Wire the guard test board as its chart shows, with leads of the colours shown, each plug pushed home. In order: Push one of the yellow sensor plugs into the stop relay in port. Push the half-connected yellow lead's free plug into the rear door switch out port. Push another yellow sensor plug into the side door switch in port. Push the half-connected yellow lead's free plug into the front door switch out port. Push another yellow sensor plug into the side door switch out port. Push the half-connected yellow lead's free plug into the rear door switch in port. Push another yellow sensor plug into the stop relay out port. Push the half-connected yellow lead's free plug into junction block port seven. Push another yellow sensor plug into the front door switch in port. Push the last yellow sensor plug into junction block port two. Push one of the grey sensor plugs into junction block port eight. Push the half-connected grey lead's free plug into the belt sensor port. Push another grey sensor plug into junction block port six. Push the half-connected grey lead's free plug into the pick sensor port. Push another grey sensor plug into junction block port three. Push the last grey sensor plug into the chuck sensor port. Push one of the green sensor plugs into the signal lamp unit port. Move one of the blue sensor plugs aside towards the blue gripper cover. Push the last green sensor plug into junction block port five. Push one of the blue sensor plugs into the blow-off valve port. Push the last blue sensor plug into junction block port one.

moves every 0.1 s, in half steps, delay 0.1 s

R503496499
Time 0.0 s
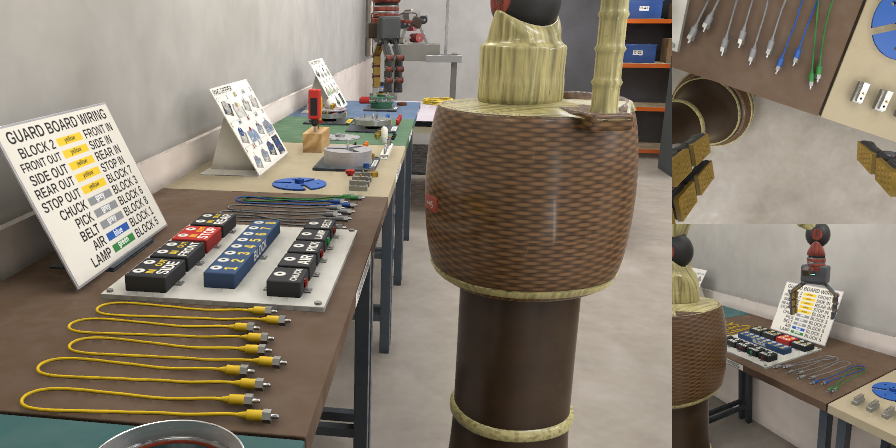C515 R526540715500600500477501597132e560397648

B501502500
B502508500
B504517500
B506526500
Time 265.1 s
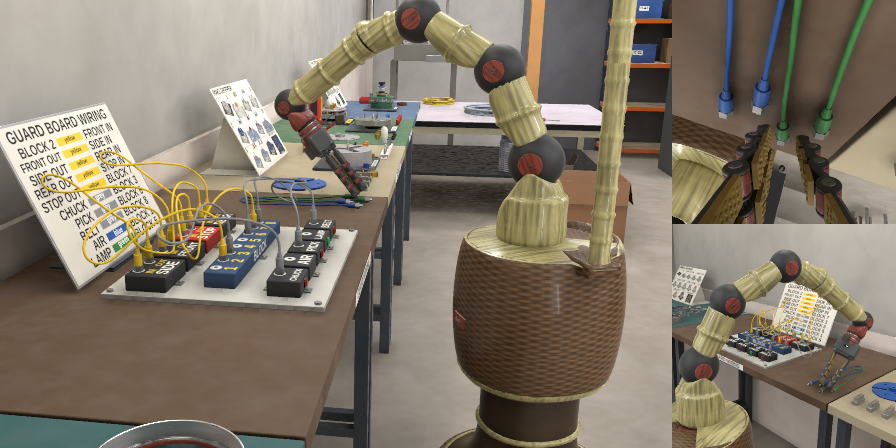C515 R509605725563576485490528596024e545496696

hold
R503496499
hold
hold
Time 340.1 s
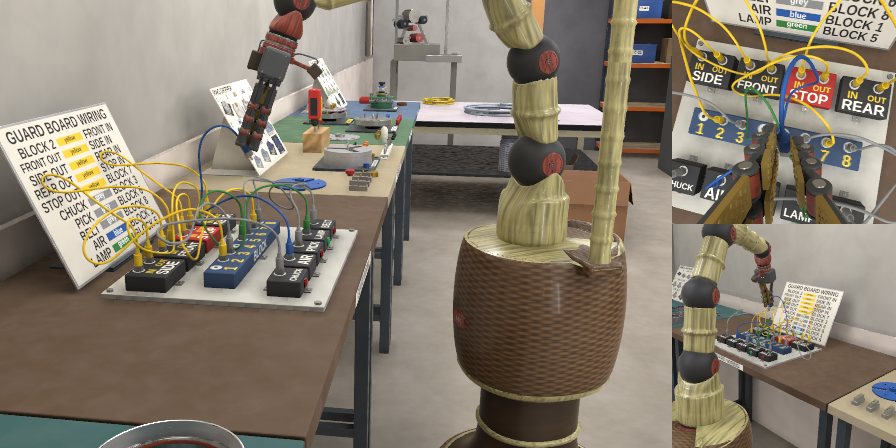C515 R453555604465593492491505599012e573472649

R497510405500510530500
R495514410501508528500
R495518417501508528500
R496522425502506526500
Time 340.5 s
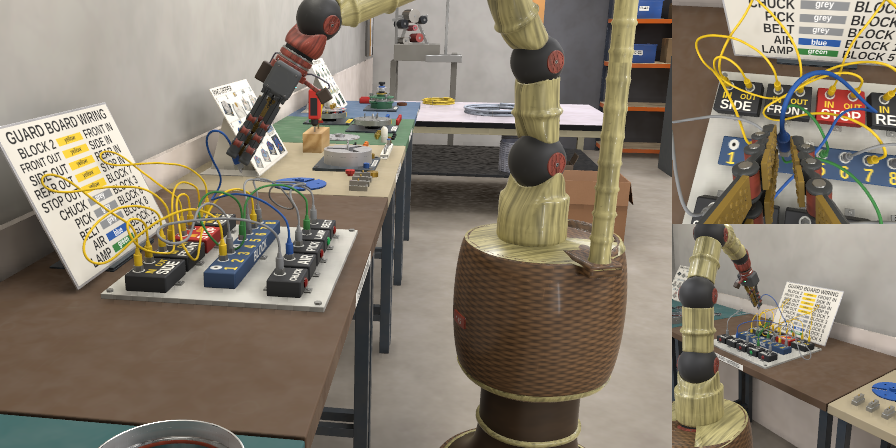C515 R452558585447585497499503600012e576473642

R497526430500506525500
R494530435501506523500
R493538442501506523500
R494546449501506523500
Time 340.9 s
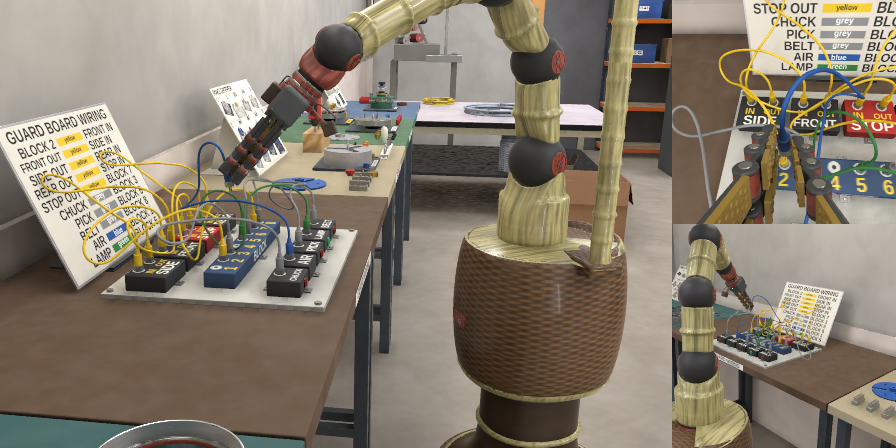C515 R451564570433575500503502600012e575477634

R494554458501504523500
R491566466502504522500
R489578474501504519500
R488582484501504514500
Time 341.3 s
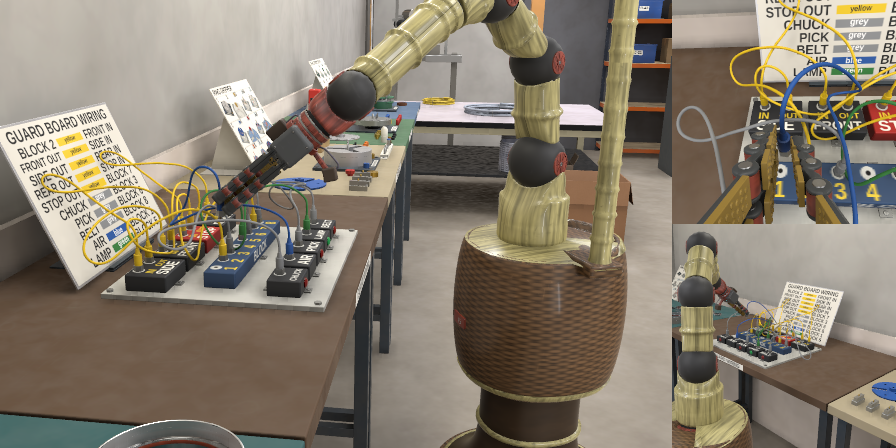C515 R449576561423564504507503600012e572484625

R492570493
R495540502
R500512504
hold
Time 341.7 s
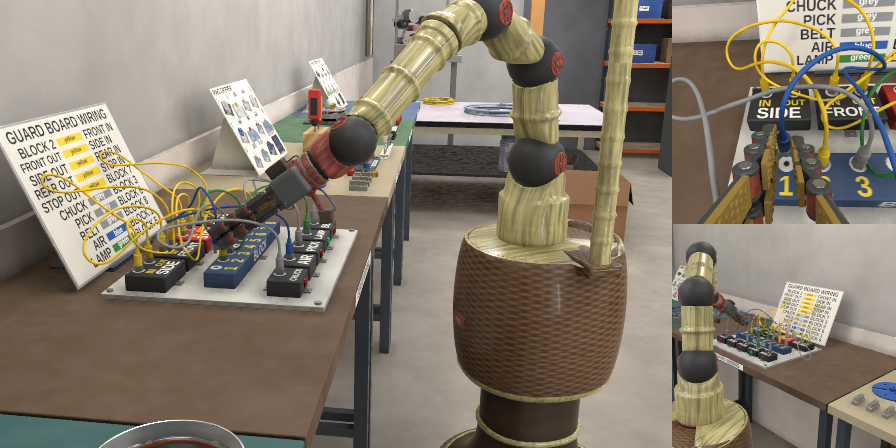C515 R448589559420560505508502600012e568493620

hold
hold
R501514503
R501526503502500501500
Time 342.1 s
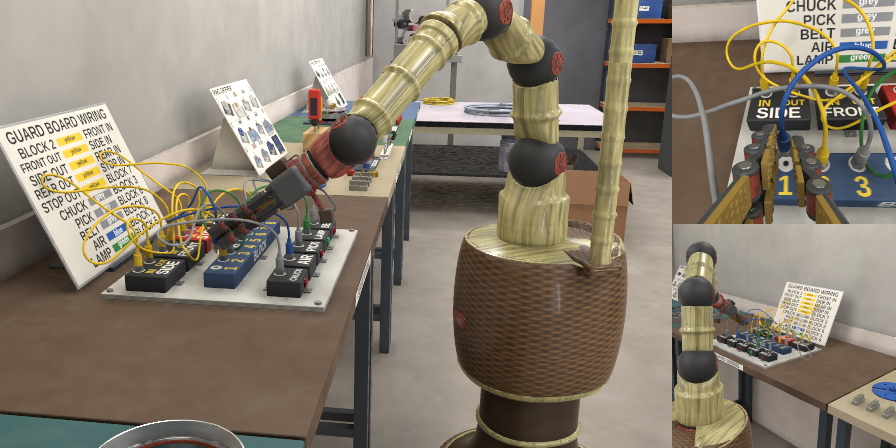C515 R448589559420560505508502600012e567493620

R501528503
R501514503
R503508504
R504508505
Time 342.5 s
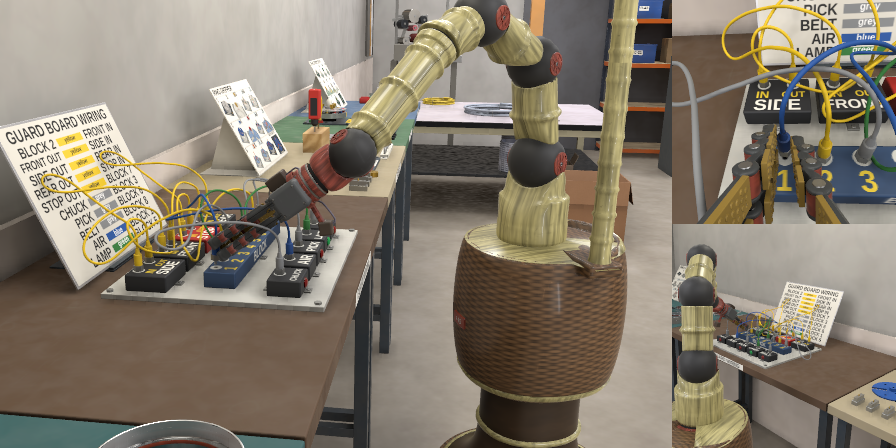C515 R448594559420560506508502600012e566495618

R503510504
R504510502
hold
hold
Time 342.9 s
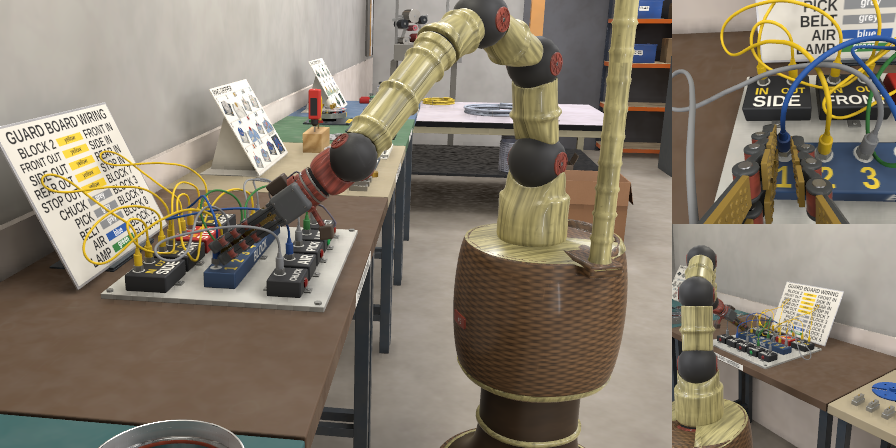C515 R448596559420560505508502600012e566496618

hold
hold
hold
R503510504
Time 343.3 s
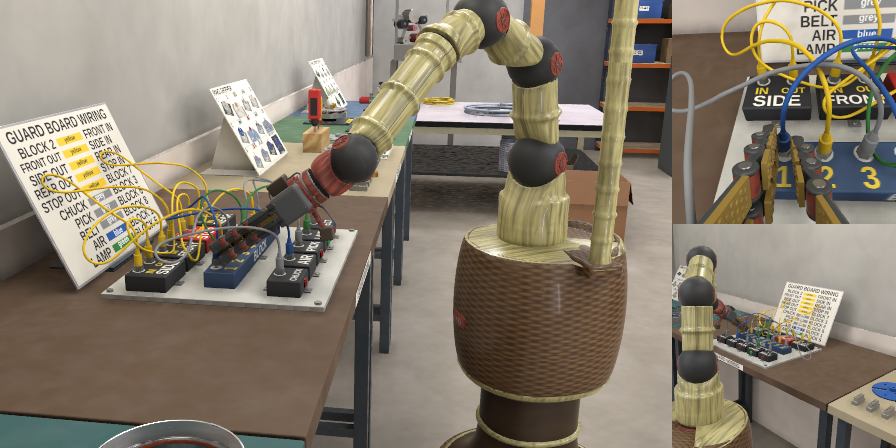C515 R448596559420560505508502600012e566496618

R503518504
R503526504
R503528504
R503528504
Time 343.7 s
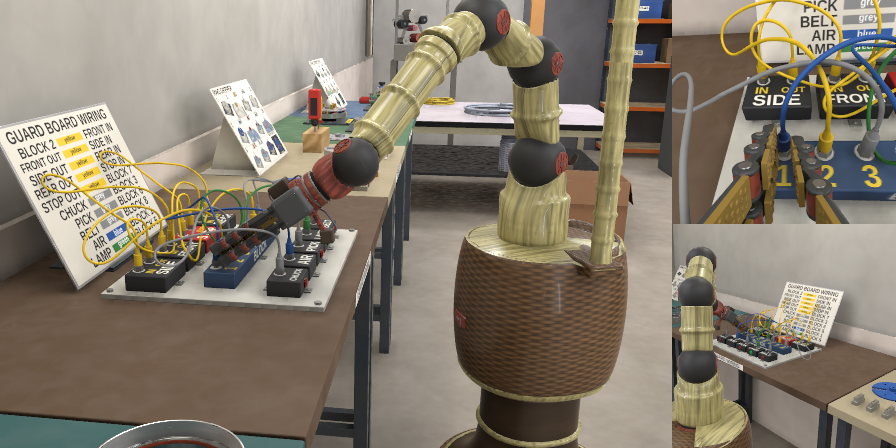C515 R448597559419558505508502600012e566497617

hold
R504512505
R503504504
R503498504
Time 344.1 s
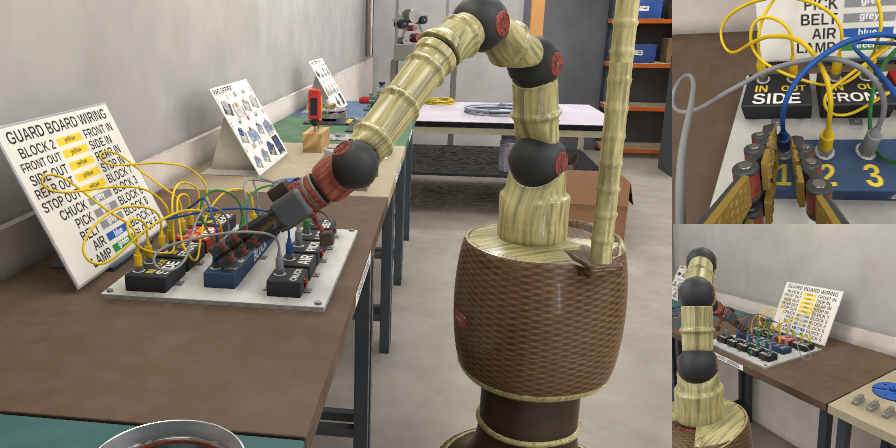C515 R448598559419559505508502600012e565498617

R503494504
hold
hold
hold
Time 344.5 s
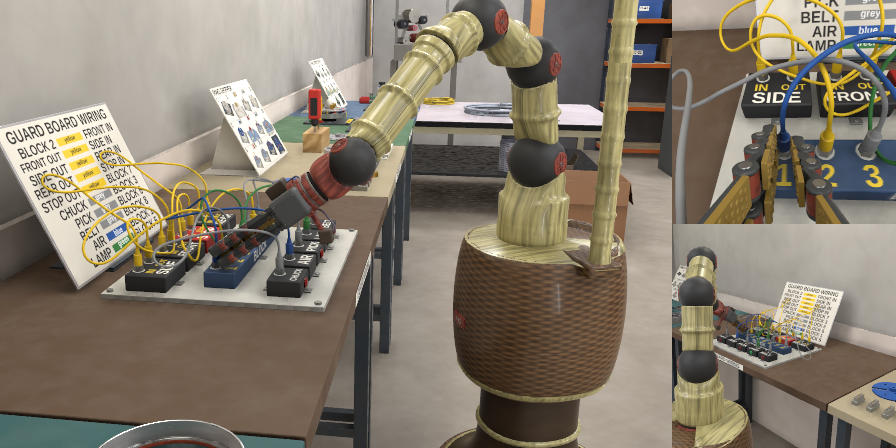C515 R448598559420560505508502600012e565497617

hold
hold
R503494504500502500511
hold
hold
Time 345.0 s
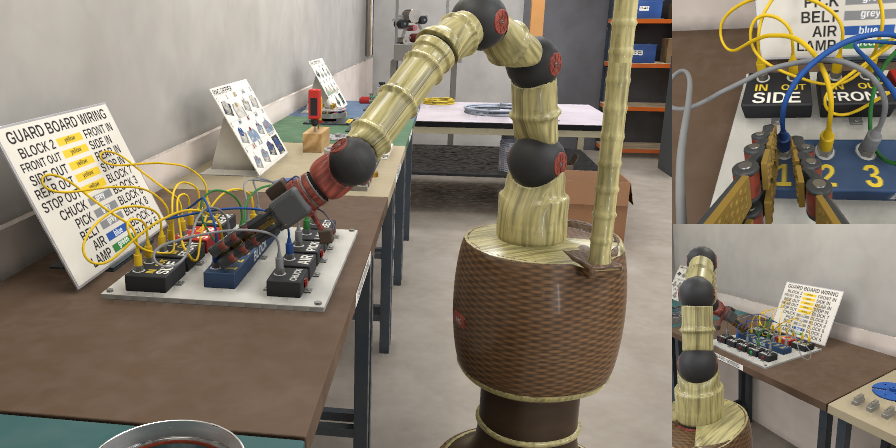C515 R448598559420560506508502600012e565497617

R503494504500500500500
hold
hold
hold
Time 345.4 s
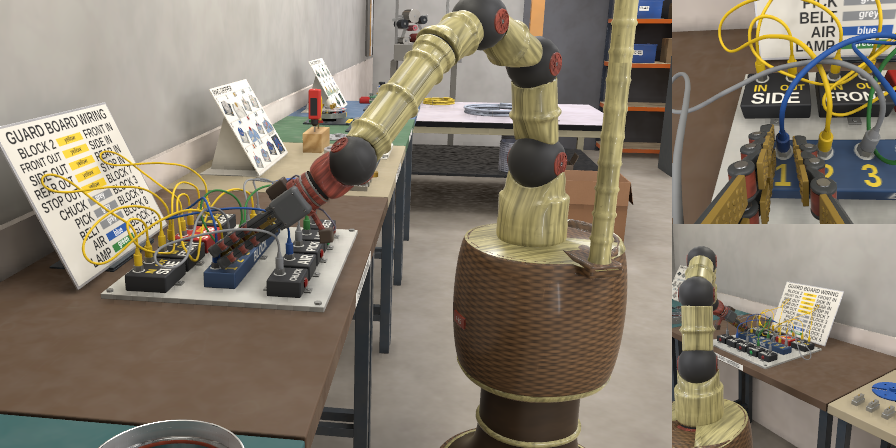C515 R448597559420560506508502600021e566497617

hold
R508492502
R517482502
R527470501
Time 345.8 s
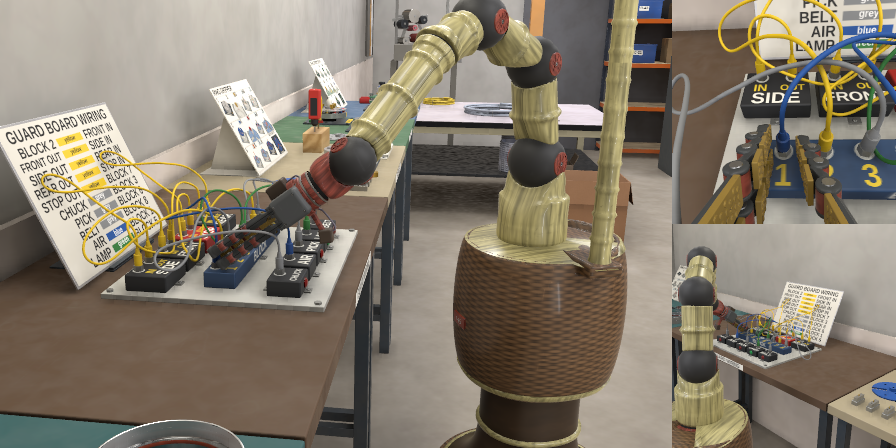C515 R448597559420560506509502600023e566497617

R532462499
R535444499
R534422500
R538404505
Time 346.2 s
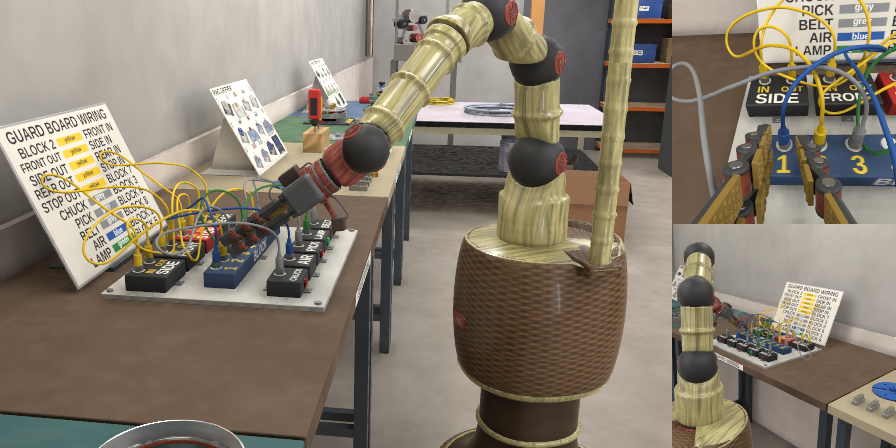C515 R454590559420560506508502600023e571492620

R545402513
R559416526
R575438539
R587460545
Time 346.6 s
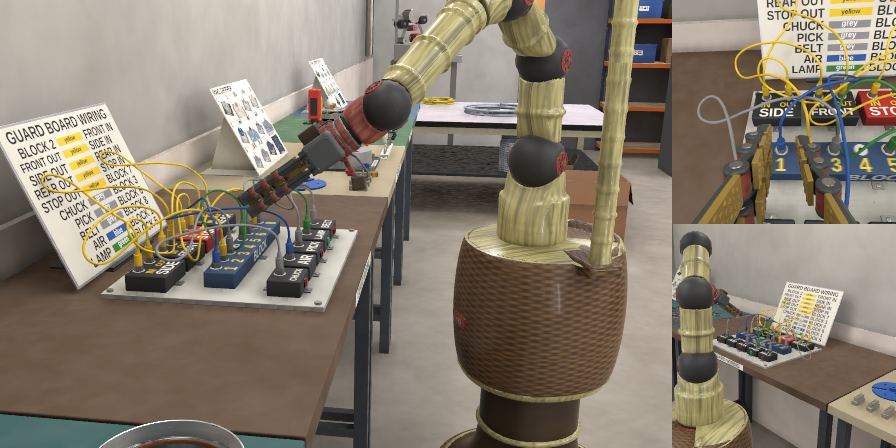C515 R463572560420560505508502600024e581483628

R593474551
R595482552
R595484552
R595484552
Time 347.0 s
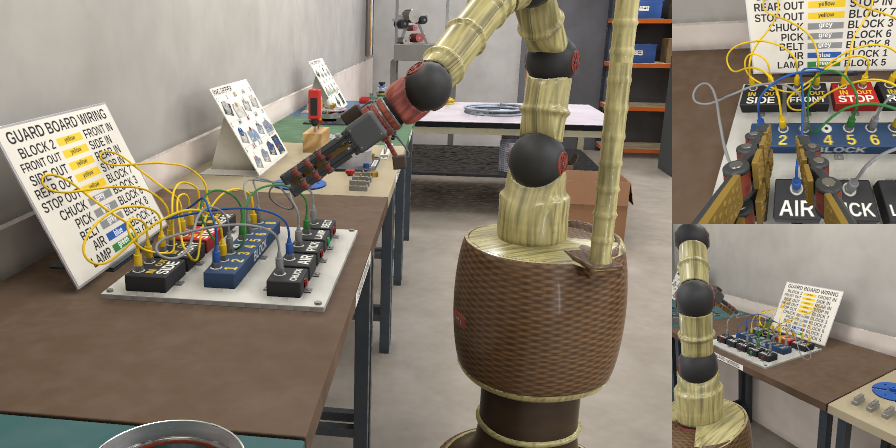C515 R481566570420559505508502600023e594477641

R594484554
R584486546
R566488538
R541494525
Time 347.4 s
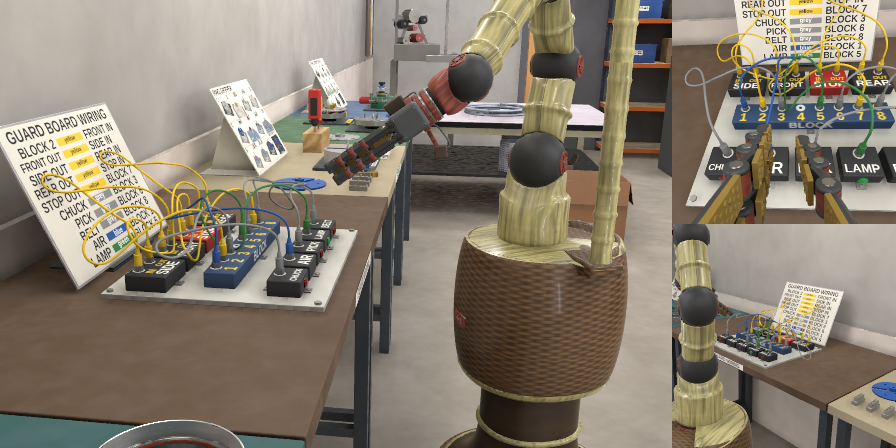C515 R500563580420559505508502600023e606474655

R518496512
hold
hold
hold
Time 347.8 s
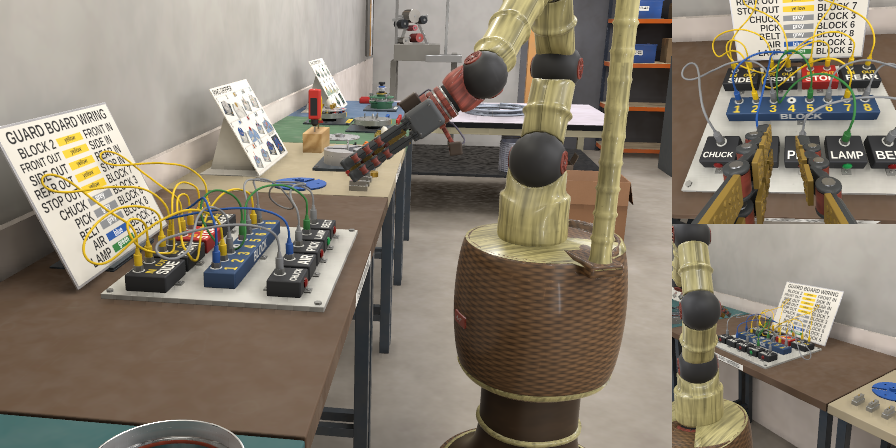C515 R505563583420560506508502600023e609473659

hold
hold
hold
hold
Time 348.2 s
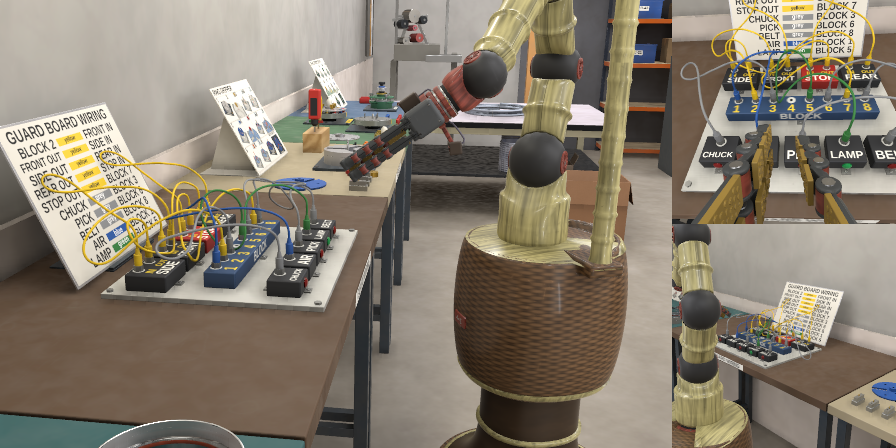C515 R505563583420560506509502600024e609473659

hold
hold
hold
hold
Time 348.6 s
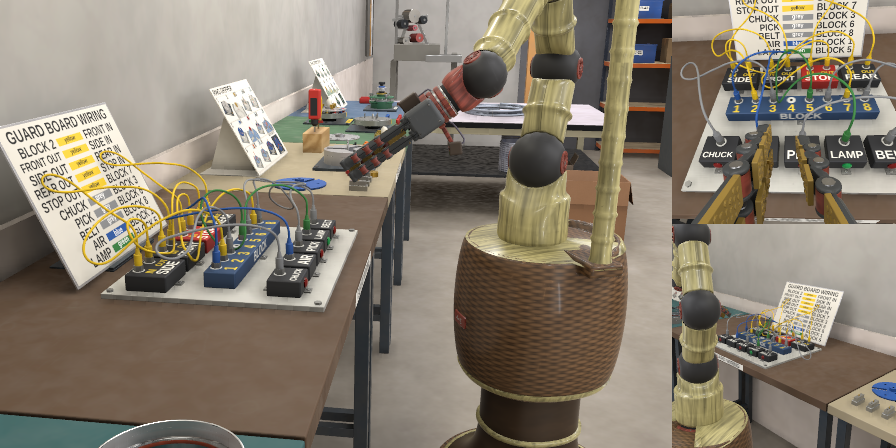C515 R505563583420560506509502600024e609473659

done
